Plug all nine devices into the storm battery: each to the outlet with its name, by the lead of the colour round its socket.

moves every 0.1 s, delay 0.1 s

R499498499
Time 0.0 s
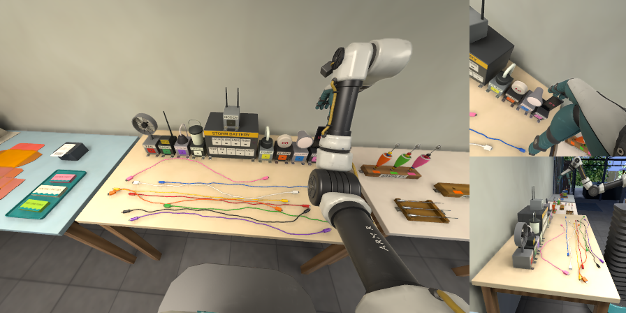C545 R579575375500600500508500600096t515488623i521606624m504606625r487607622l472604602e559588305

Rm500498500
Ri498500500m500481499r500489501l500498501
Ri496500500m500456485r500458494l502476507
Ri495500500m502445462r502437467l506446496
Rm502459456r503449447l507439468
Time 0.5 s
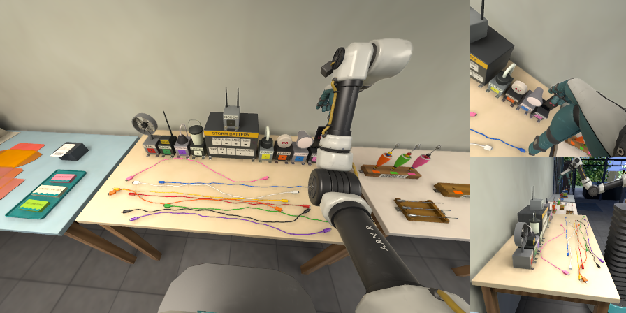C545 R579575375500600500508500600086t515488623i518605624m504572617r487577620l473589608e559587305

Ri498500500m502482469r502477457l505461455
Rl501489465
Rm500499494r500500496l500500486
Rm500500495r500500498l501500497
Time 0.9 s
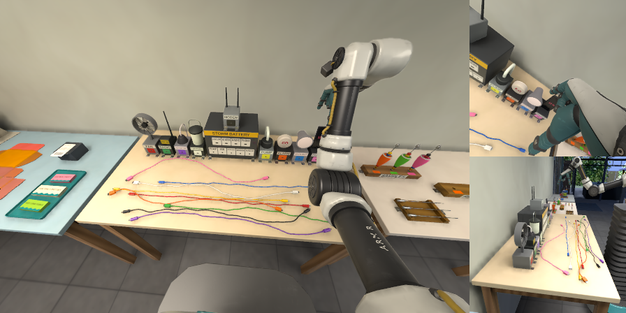C545 R579575375500600500509500600071t515488623i516605624m506543578r490539571l478538564e559587305

R498501499r500500498l501500498
R498507499r500500498e501509500
R498517499r500500498e501519500
R499526499r500500498l500500498e502528500
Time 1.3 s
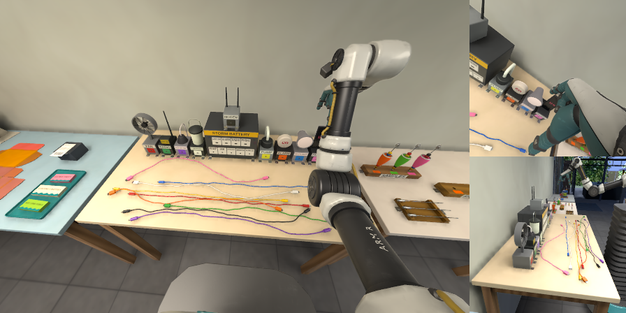C545 R579576375500600500508500600071t515488623i515605624m506543574r490539569l479538562e559587305

R499528499e502530500
R499524499e502526501
R499520499r500501499l500501499e502523502
R499517499e502521503
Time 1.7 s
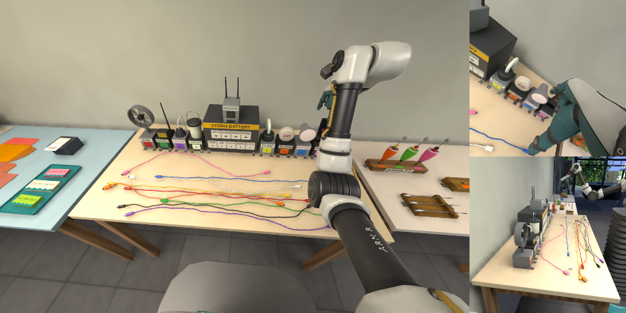C546 R579578374500600500508500600071t515488623i515605624m506543574r490539567l479538560e559589303

R498519498e502523503
R498519498e502523503
R499515498e502520504
Re502513505
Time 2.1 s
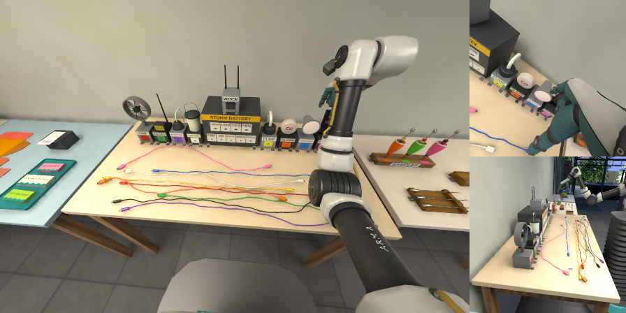C547 R578577371500600500508500600071t515488623i515605624m506543574r490540566l479539559e559588302

hold
hold
hold
hold
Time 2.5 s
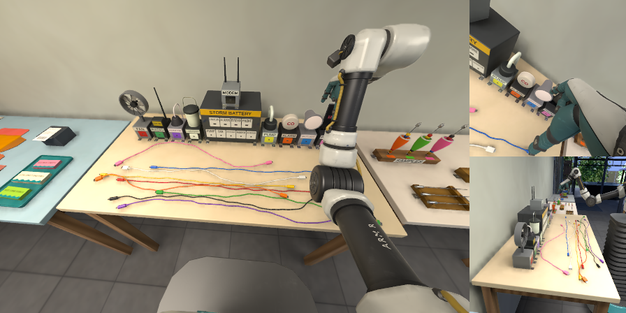C548 R579573370500600500508500600071t515488623i515605624m506543574r490540566l479539559e559588302

hold
R505513496500500496500t500508502i500493502
R512528493499500491500t500512501i500489501
R519541490499499486500t500511501i500488501
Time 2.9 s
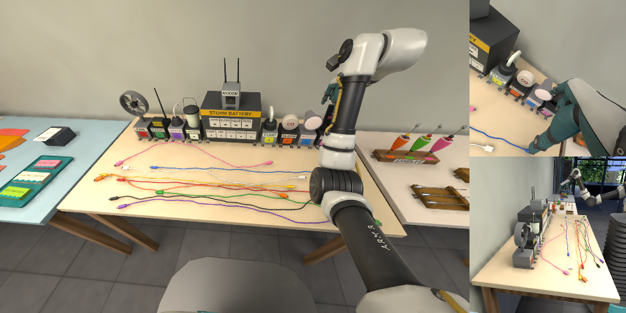C548 R580577369503600500508500600065t515492624i516601625m506543574r490540566l479539559e560589302

R521544489499499483500t500510498i500488495
R521545488499499480500t500509493i500488487
R519543489499499479500t500512486i500487483
R517541490498499479500t501511484i501490487
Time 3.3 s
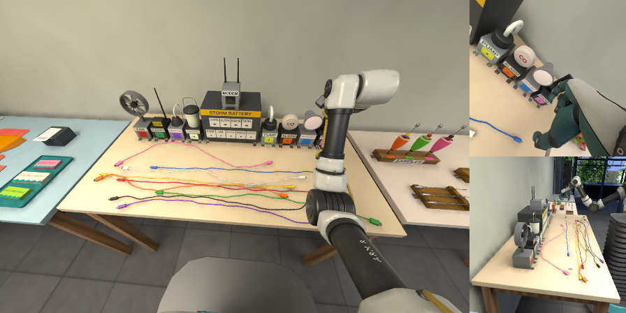C548 R589594365525597498507500600041t515507621i516583617m506543574r490540566l479539559e559602294

R517541490498499479500t501512488i501490494
R518541490499499479500t501512494i501490499
R519541490499499479500t500510498i501489500
R520544489499499480500t501510500i501495500
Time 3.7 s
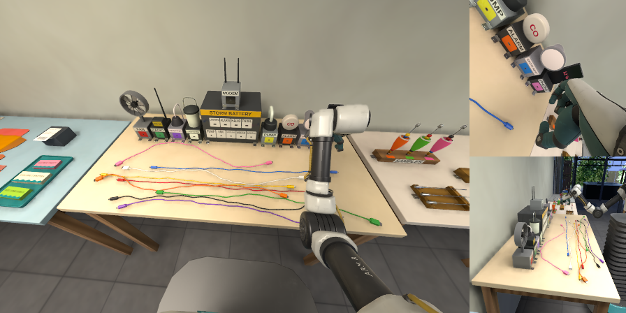C548 R597609362551586497506500600019t517522606i517569608m506543574r490540566l479539559e555615284

R521546489499499480500i501496500
R521545489500499483500t500502500i500499500
R519540490500499486500t500497499i501493498m500500499r500500499l500500499
R512525493t500498500i500499500m500500501r500500499l501500500
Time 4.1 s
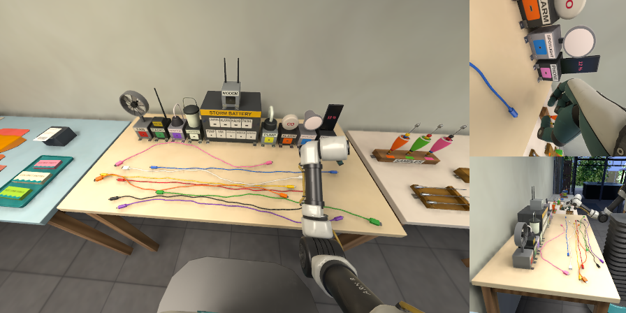C548 R606626358570571497505500600010t517529606i518565608m506543574r490540566l479539559e554626270

Rt500502499i500496499m500501500
R500499499500500499500t501511496i501492496m500500498r500501498l500500498
Rt500502500i500499500m500501500r500500501l500500501
Ri499504501m500500501r500500501
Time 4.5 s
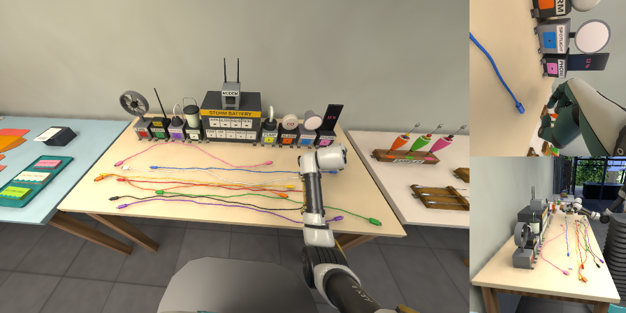C548 R609631357573568497504500600002t518533604i519558605m506543572r490540565l479539558e555628265

R500506499i499506503
R502519499
R503531498
R503534499
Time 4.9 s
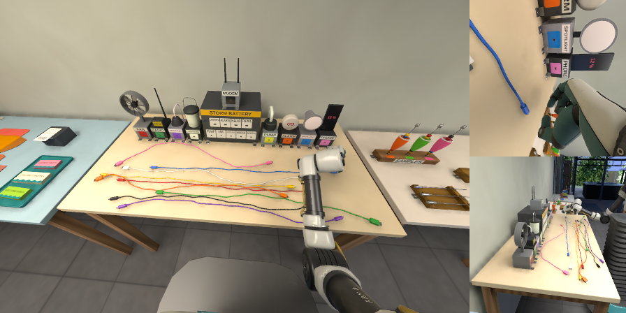C548 R610636357573568497504500600008t517530606i518563608m506544574r490540566l479539560e556629264

R501530499
R500522499
R499514499
hold
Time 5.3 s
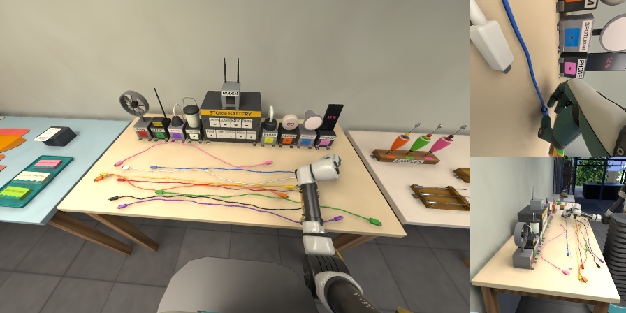C548 R610647357573568497504500600008t517530606i518563608m506544574r490540566l479539560e556630261

hold
hold
Rt500505500i500495500
hold
Ri501495500
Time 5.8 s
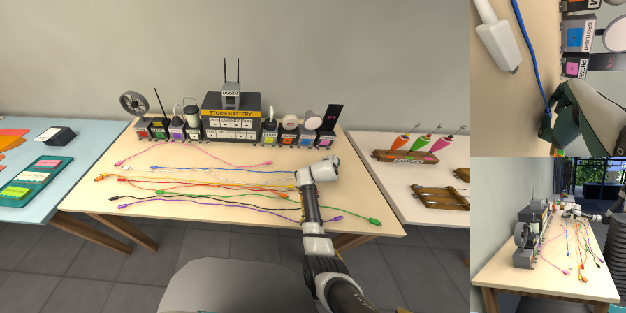C548 R610648357573568497504500600007t517531606i518563608m506544574r490540566l479539560e556631260

Ri501495500
R499500498t500497500i500499500
Rt501505497i501493496m500500499r500500498l500500498
Rt502513492i503486491m500500497r500500497
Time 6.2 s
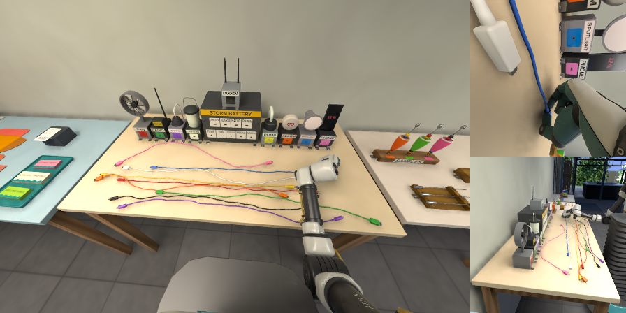C548 R610648357573568497504500600002t517534607i518559609m506544574r490540566l479539560e556631260

Rt503519489i504482488l501500497
Rm500500497r500500497
Rt503519489i504481488m500500497r500500497l501501497
Rm500500497r500500497
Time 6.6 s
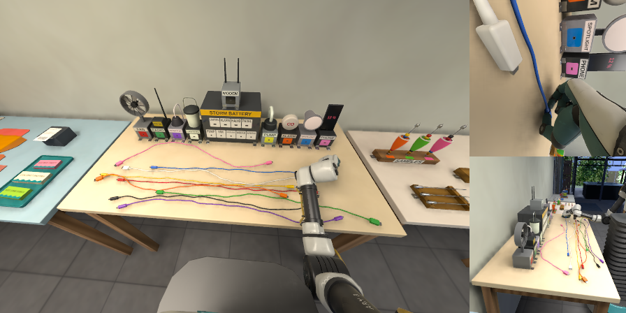C548 R610648357573568497504500600001t517535606i518558607m506544571r490540563l479539557e556631260

Rm500500497r500500497l500500498
Rm500500497r500500497l500500498
R499498499500499500500
R498488499500496500500m500500497r500501498l500501498
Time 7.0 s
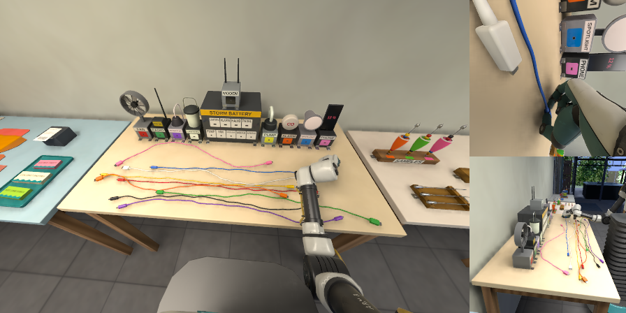C548 R610648357573568497504500600001t517535606i519558608m506544566r490540559l479540554e556631260

R498476499500493500500
R495471501500487500500t502515491i503484490m500501497r500501498l500501498
R492478502500482500500t501511494i502488493r500501498
R489486503500479500500t501508495i502491495m500501498
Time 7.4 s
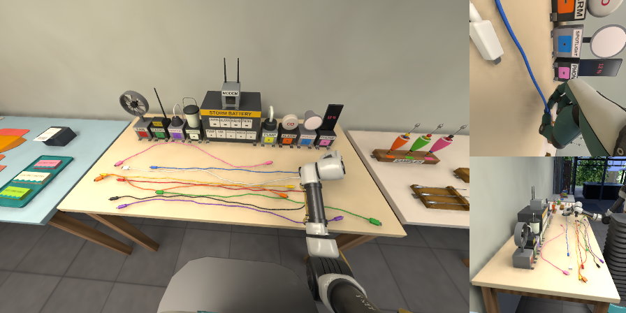C548 R609640358573568506492500600001t518534606i519558608m506544563r490541557l478541552e558631259

R489489504500478500500t501510494i502490494r499501499l500501499
R490491504500478500500t501512493i502488492r499502500
R490493504500478500500t501514492i502486491m500500501
R490494504500478500500t501516491i503485490r500501500
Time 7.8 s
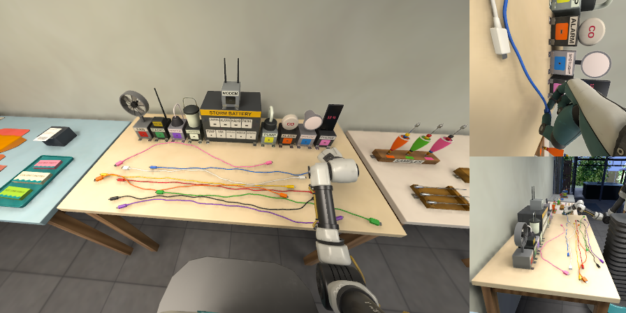C548 R605637360569568526464500593002t518534606i518558608m506545562r490543556l478542550e563631256

R491494504500478500500t502518489i504483488
R491494504500478500500t503519488i504481487
R491495503500478501500
R491495504500478501500
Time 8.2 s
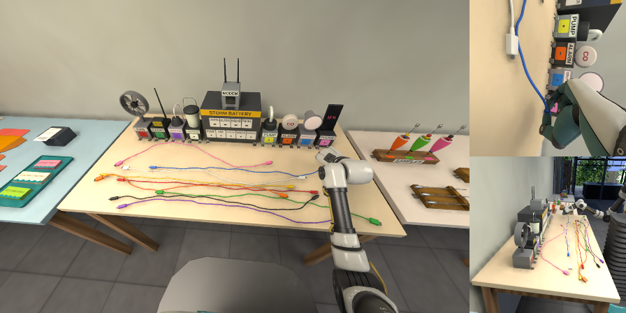C548 R602636363558568545439501579002t518534606i518558608m506545563r490543556l478542550e572629252

R492496504500478501500
R491496505500478500500
R491496505500477500500
R490495505500477501500
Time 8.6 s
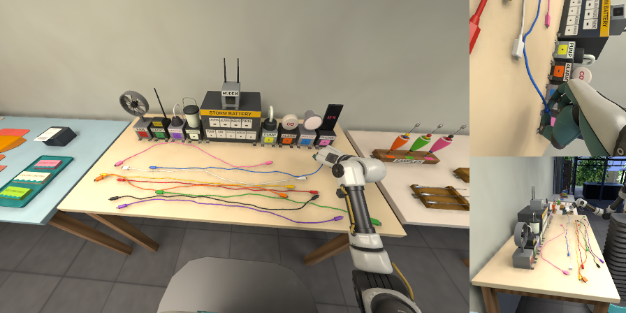C548 R598635365543568560418501558002t518534607i518557608m506545563r490543556l478542550e581625251

R491494505500478501500
R490495506500478501500
R489494507500478500500
R487494509500478500500
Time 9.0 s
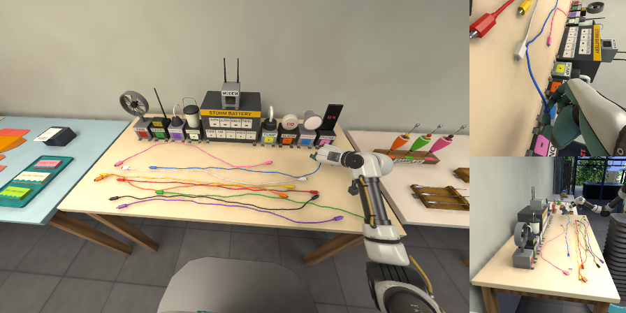C548 R594634368523568570405500531002t518534607i518557608m506545563r490543556l478542550e588619254

R486494509500479500500t502518488i504483488
R489495507500486500500t501514492i503487492m500501499r500501499
Rt500509495i502491495
Rm500500499
